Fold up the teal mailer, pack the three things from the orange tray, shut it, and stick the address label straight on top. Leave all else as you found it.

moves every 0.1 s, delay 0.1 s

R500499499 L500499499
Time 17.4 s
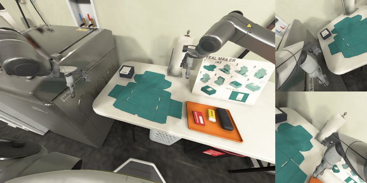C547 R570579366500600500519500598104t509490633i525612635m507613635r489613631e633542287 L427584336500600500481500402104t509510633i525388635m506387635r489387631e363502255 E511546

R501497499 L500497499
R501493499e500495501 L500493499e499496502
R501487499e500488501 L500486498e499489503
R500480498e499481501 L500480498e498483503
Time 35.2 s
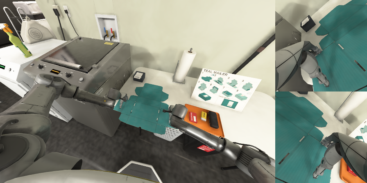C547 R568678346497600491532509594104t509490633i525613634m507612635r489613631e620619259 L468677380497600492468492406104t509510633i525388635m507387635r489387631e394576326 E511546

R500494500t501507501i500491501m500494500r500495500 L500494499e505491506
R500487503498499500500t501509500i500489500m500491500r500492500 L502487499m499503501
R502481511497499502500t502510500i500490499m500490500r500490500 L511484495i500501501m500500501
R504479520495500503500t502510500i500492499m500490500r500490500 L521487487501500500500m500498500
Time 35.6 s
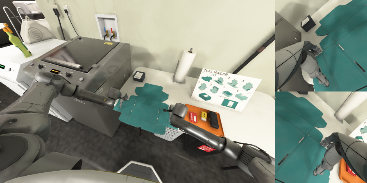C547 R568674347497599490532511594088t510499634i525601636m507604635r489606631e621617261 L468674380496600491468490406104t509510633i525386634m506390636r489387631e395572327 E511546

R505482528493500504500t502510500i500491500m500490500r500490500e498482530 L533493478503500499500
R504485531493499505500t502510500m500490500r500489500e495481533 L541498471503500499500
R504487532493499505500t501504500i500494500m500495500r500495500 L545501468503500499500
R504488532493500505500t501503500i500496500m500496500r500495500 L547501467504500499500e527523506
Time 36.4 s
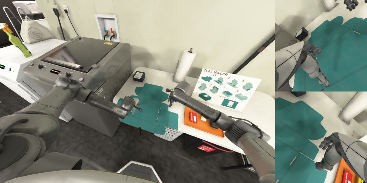C547 R570664369484594470528534590056t513516634i525587635m506589635r489590631e615605283 L499673359499600500468499405104t509510633i525388635m506388636r489387631e410585330 E511546

R500495510 L517511487503500499500e515519497
Rm500501500 L505514493505500498500e505518493
L499510496510500496500e497519489
L497503495515501495500e494520487
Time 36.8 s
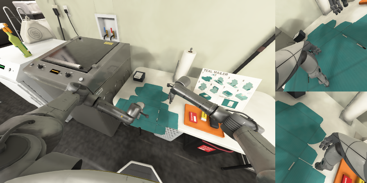C547 R571662375481592466527538589058t513514634i525588635m506588635r489589631e612602287 L507678353501600507469507405104t509510633i525388635m506388636r489387631e416595328 E511546

L498501495514501495500e494518488
L498502496511500496500e496515490
hold
L499501499503500499500
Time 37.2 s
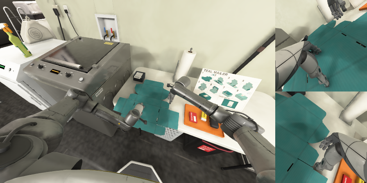C547 R571662375482592466527538589058t513514634i525588635m506589635r489589631e612602288 L507678353507597524469525408104t509510633i525388635m506387635r489387631e414601324 E511546

hold
Lm501500500
R500500500 Lt500499500
R500507499
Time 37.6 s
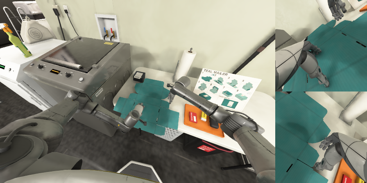C547 R571662375482592466527538589058t513514634i525588635m506589635r489589631e612602288 L507678353507597525469526408104t509511633i525388635m506387635r489387631e414601324 E511546

R499515498
R499522497
R498524497 Lt500498501
R496522493
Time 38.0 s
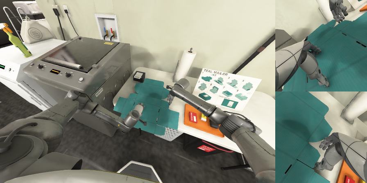C547 R571667375482592466527538589058t513514634i525588635m506589635r489589631e610604287 L507678353507597525469526408104t509511632i525388635m507387635r489387631e414601324 E511546

R494516488 L500501500500500500500
R492509485 L500501500497500501500
R492505485 L500501501493500502500
R496502490501500501500 L500501503488500504500t500498500
